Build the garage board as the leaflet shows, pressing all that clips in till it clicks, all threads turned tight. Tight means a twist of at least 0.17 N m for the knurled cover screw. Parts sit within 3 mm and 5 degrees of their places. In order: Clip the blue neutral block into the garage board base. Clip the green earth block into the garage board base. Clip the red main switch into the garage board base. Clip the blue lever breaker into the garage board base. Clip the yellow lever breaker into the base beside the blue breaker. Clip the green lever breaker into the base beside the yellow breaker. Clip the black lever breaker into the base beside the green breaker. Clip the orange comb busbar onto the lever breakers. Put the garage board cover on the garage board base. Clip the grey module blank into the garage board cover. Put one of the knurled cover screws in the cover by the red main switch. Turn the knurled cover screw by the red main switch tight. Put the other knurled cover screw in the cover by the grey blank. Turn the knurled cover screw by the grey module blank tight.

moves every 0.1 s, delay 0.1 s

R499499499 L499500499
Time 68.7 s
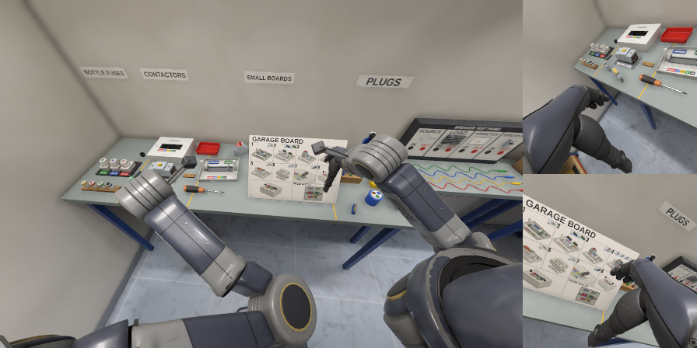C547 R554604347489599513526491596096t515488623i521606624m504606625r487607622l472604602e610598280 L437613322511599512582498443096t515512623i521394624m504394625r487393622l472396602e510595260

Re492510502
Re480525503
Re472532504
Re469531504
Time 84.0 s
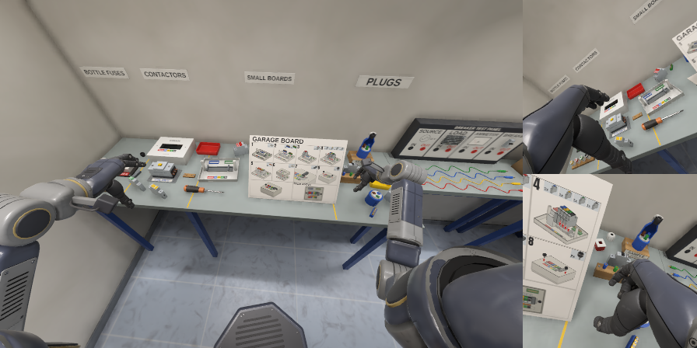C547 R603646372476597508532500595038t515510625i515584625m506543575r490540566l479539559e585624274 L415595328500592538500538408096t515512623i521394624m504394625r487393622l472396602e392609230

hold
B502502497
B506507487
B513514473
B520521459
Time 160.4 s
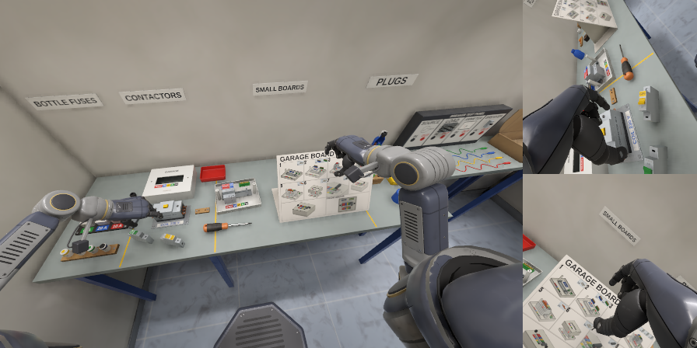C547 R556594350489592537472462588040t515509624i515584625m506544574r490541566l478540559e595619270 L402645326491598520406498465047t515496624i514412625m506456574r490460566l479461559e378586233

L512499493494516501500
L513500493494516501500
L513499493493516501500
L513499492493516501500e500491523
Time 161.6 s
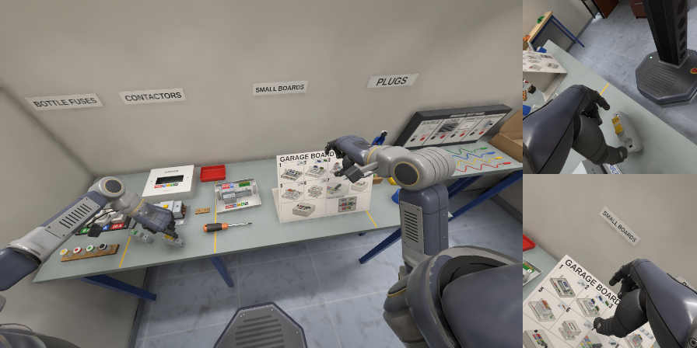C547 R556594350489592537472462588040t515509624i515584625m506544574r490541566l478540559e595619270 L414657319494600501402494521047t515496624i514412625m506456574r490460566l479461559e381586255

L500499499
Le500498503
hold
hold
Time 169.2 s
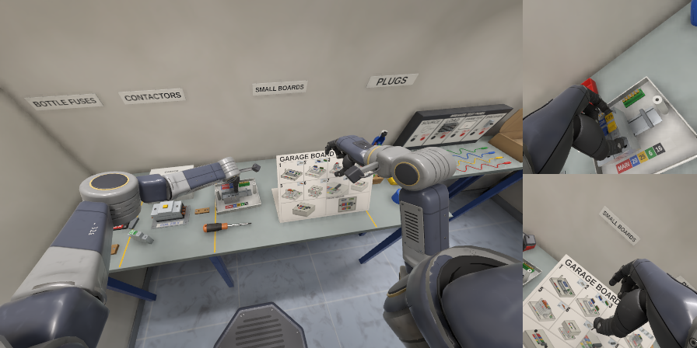C547 R556594349489592537472461588040t515509624i515584625m506544574r490541566l478540559e595619269 L472660379501600494522494403026t515482624i515427625m506455563r490457556l478458551e424578304

L500502498
hold
hold
hold
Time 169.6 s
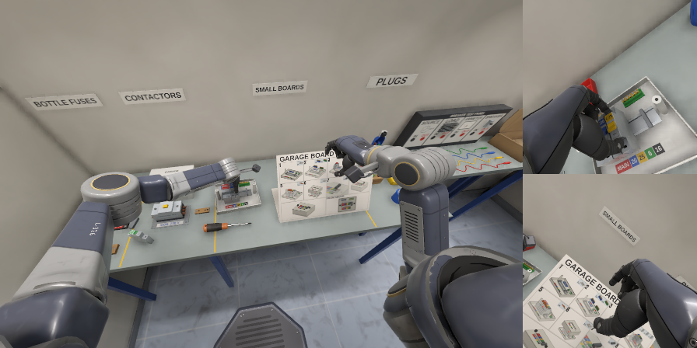C547 R556594350489592537472461588040t515509624i515584625m506544574r490541566l478540559e595619270 L472661379501600494522494403026t515482624i515428625m506455563r490457556l478458551e424578304

L499502498
L499503498500499500500
L499507497
L499511495
L499515494
L499519494i501512498
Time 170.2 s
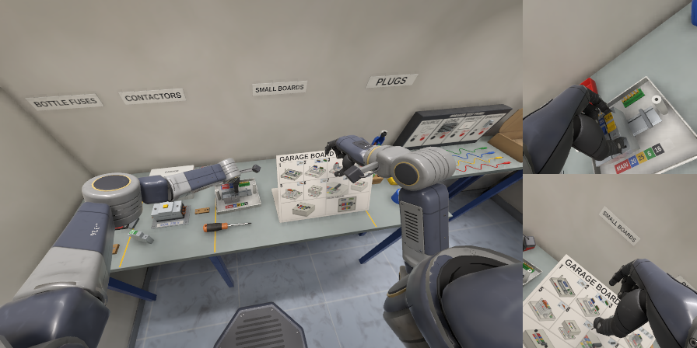C547 R556594350489592537472461588040t515509624i515584625m506544574r490541566l478540559e594619270 L472661379502600495523495403026t515483624i515428625m506455563r490457556l478458551e424579304

L499520493e505507500
L500522492
hold
L499520492
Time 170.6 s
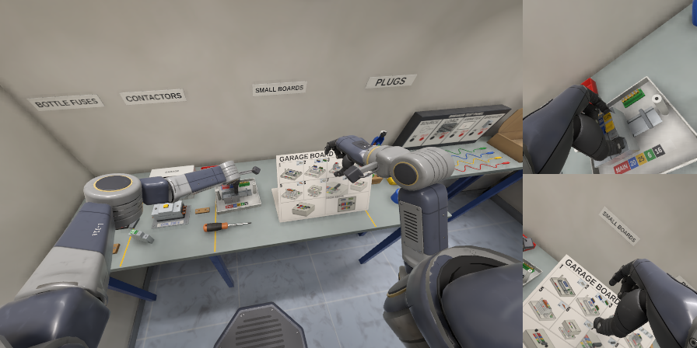C547 R556594350489592537472461588040t515509624i515584625m506544574r490541566l478540559e594619271 L471662380501600498523498403026t514483624i514428624m506455563r490457556l478458551e424579306

L499513494
L499505496
L499499498
L499494499
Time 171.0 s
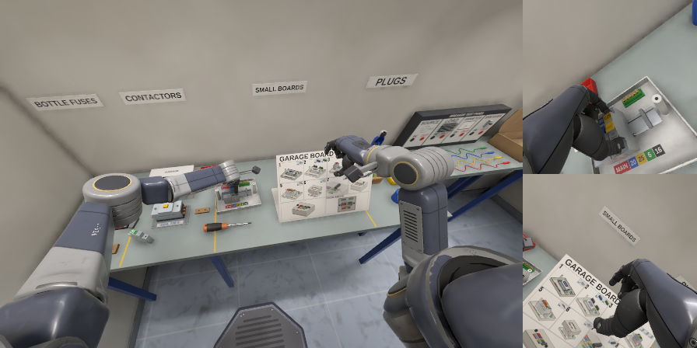C547 R556594350489592537472461588040t515509624i515584625m506544574r490541566l478540559e594619270 L472662379501600496523496403026t514483624i514428625m506455563r490457556l478458551e424579305

L500493498
L500493498
hold
Li502514497
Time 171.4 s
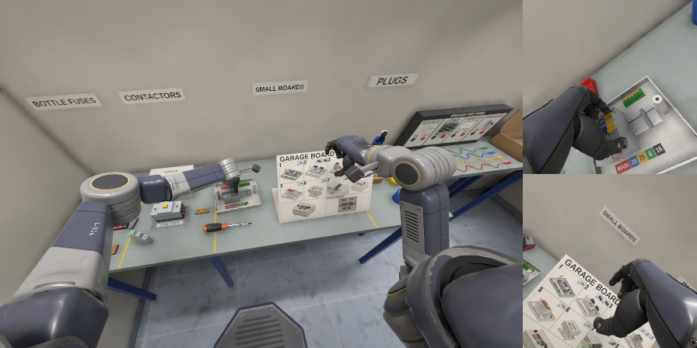C547 R556594349489592537472462588040t515509624i515584625m506544574r490541566l478540559e595619269 L472661378501600495523495403027t515482625i514427625m506455563r490457556l478458551e424578303

hold
hold
L499498499t500493499i501507499
L499499499t500499500i499500500
Lt500501500i500498500
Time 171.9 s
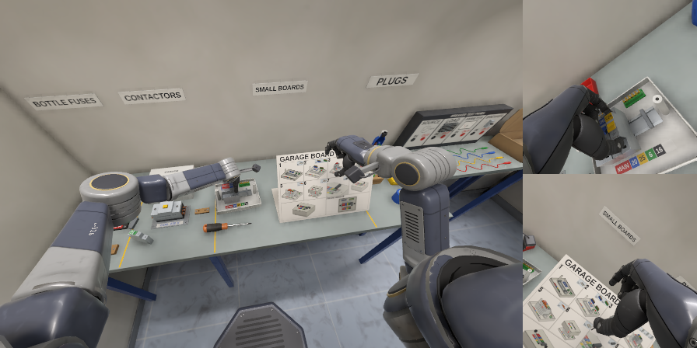C547 R556594349489592537472462588040t515509624i515584625m506544574r490541566l478540559e595619269 L472661378501600494523494403027t515483625i515427625m506455563r490457556l478458551e424578304

L500497499t500502500i500497500
L500489498t500503500i500496500
L498479497t500507500i500492500m500501503r500501502l500501501e494487501
L490469493502497500500t500511500i500487500m500501506r500503503l501502505e484480498
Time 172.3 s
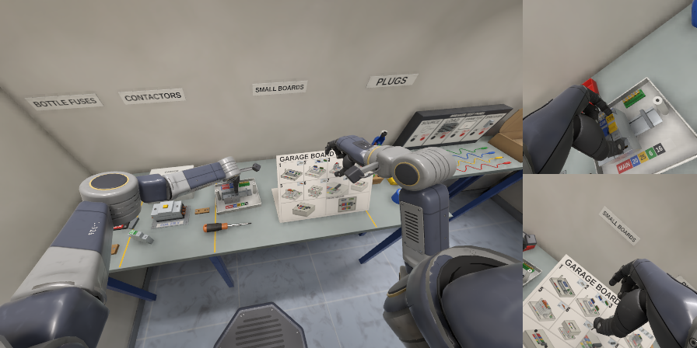C547 R556594350489592537472461588040t515509624i515584625m506544574r490541566l478540559e595619269 L472657379501600495523495403032t515486625i514423625m506455563r490457556l478458551e422575304

L482464486504494500500r500502506l500501503e474478493
L469473478507489500500t500505500m500500506r500501504l501502506e466485486
L459486473510486500500m500500505e462492480
L455494470511485500500m500501505r500500502e464500477
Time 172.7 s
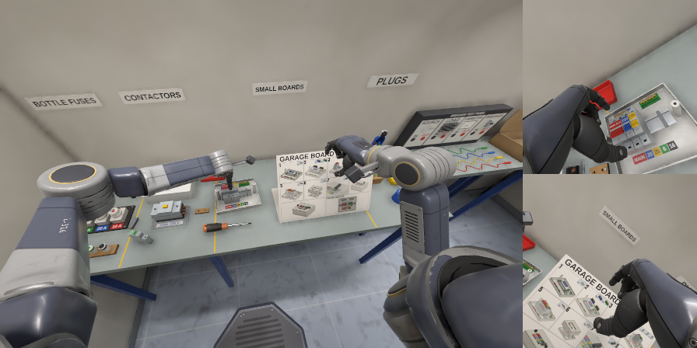C547 R556594349489592537472462588040t515509624i515584625m506544574r490541566l478540559e594619269 L464645374501600501532501405047t515496625i514412626m506456569r490459561l478460555e412569301

L455497470511485500500r500500502l500500502e467505475
L455499470510484500500r500500502e470506474
L455499470508484500500r500500502e472504473
L455500469506484499500r500500502e475502473
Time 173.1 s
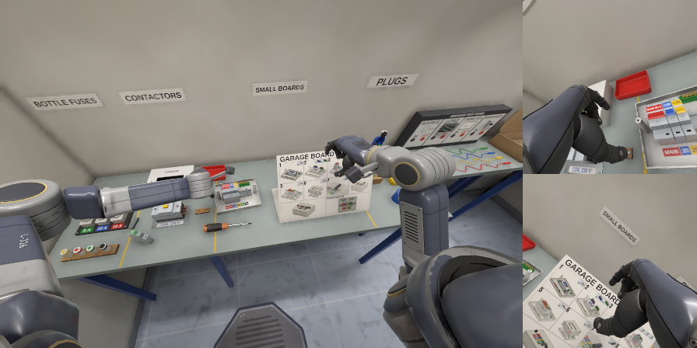C547 R556594350489592537472461588040t515509624i515584625m506544574r490541566l478540559e595619269 L445643362499598518553516417047t515496625i514411625m506457574r490459563l479461559e397570290

L454500469505483499500r500500502e477503472
L453500470502483500500e479502472
L453500471500484500500e481499472
L453500472498484499500e483496472
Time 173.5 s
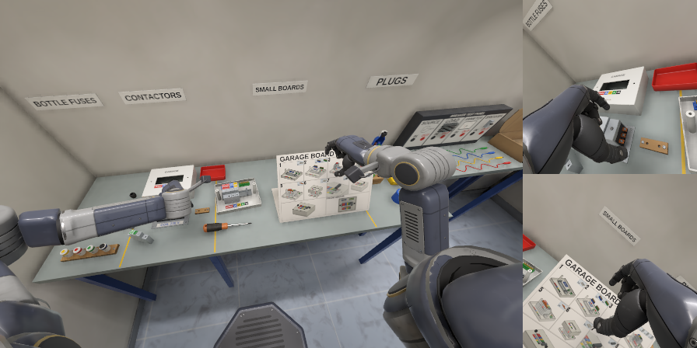C547 R556594350489592537472461588040t515509624i515584625m506544574r490541566l478540559e595619270 L424643349495597525572521434047t515496625i514411625m506457574r490460566l479461559e386570277

L454501472495483498500e485495473
L454501472493483498500e487494474
L454501472492484497500e488493473
L453502472492484497500e490492475
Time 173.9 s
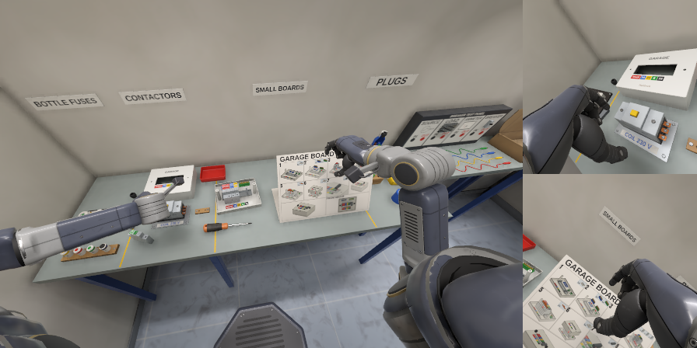C547 R556594350489592537472462588040t515509624i515584625m506544574r490541566l478540559e595619269 L404644337492598517587516453047t515496625i514411625m506457574r490460566l479461559e379569264

L454505474492484498500e492495478
L463516478493487498500e497505487
L474526484494490498500e499511493
L487527491e502515500
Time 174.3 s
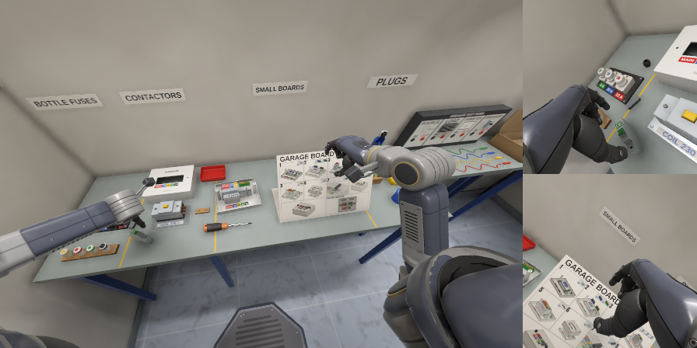C547 R556594350489592537472461588040t515509624i515584625m506544574r490541566l478540559e595619270 L383649324494600503596507474047t515496625i514411625m506457574r490460566l479461559e376569254

L496521496e503513503
L500512499e502506504
Le501501503
hold
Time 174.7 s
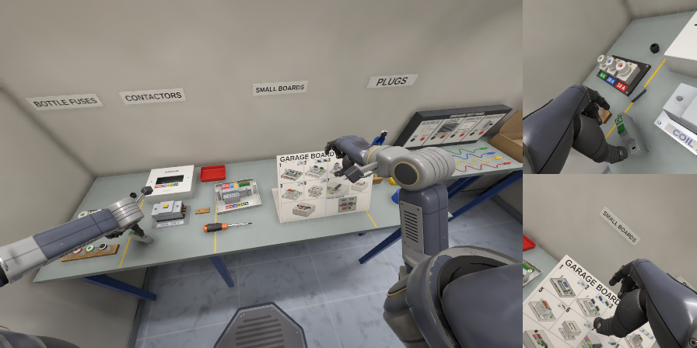C547 R556594350489592537472462588040t515509624i515584625m506544574r490541566l478540559e595619270 L381657323494600501597506477047t515496625i514411625m506457574r490460566l479461559e377572254

hold
L501499499500499500500
hold
L501504500t500498500i500504500
L501511501
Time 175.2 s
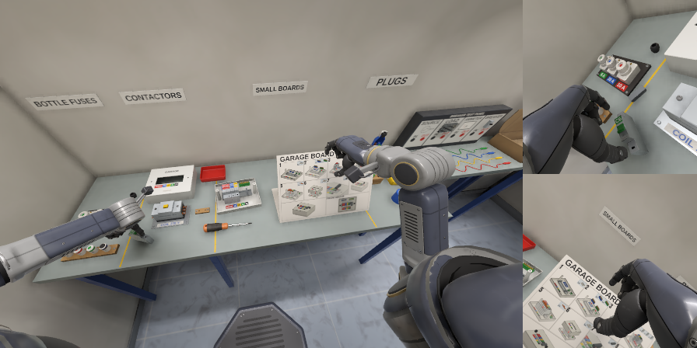C547 R556594350489592537472461588040t515509624i515584625m506544574r490541566l478540559e595619270 L381657323494600501597506477047t515496625i514411625m506457574r490460566l479461559e377572255

L501515500i500504500
L500515500t500498500i500504500
L500510499i500505500
L501504499t500498500
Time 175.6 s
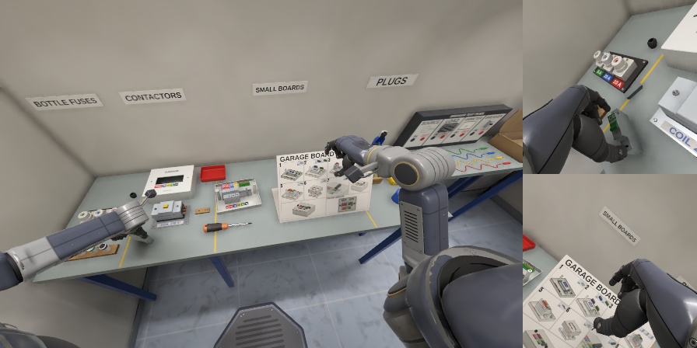C547 R556594350489592537472462588040t515509624i515584625m506544574r490541566l478540559e595619270 L381663323494600501597506478043t515494625i514416625m506457574r490460566l479461559e378576256

Lt500498500i500505500
L500499499i500505500
Lt500498500i500505500
Lt500497500i500506500
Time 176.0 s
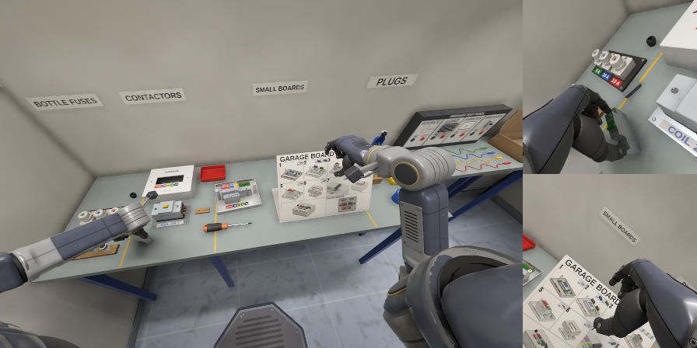C547 R556594350489592537472461588040t515509624i515584625m506544574r490541566l478540559e595619270 L381664323494600501597506477037t515492625i514423626m506457574r490460566l479461559e378577256

Li500506500
Lt500497500i501500500
Lt500497500
Lt500496500i500498500
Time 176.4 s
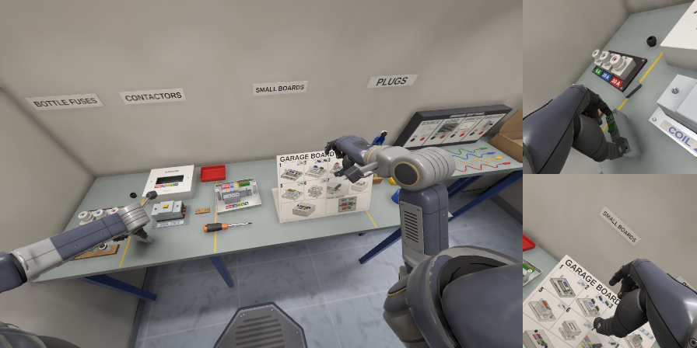C547 R556594350489592537472462588040t515509624i515584625m506544574r490541566l478540559e595619270 L381664323494600501597506477032t515489625i515426626m506457574r490460566l479461559e378577256

Lt501495500
Lt500494500
Lt500499500i500502500
L501500500t500495499i501507499m500500499r500500499
Lt500491498i501512498m500500497r500500497l500500498
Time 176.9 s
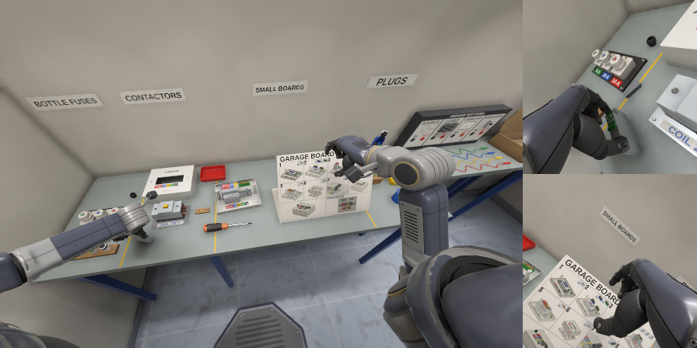C547 R556594350489592537472462588040t515509624i515584625m506544574r490541566l478540559e595619270 L381664323494600501597506477028t515484625i515425626m506457574r490460566l479461559e378577256

Lt501486497i501514497l501500497
Lt501487498m500500497r500500497
Lt501486498i501513498m500500497r500500497l501499497
L500497499m500500497
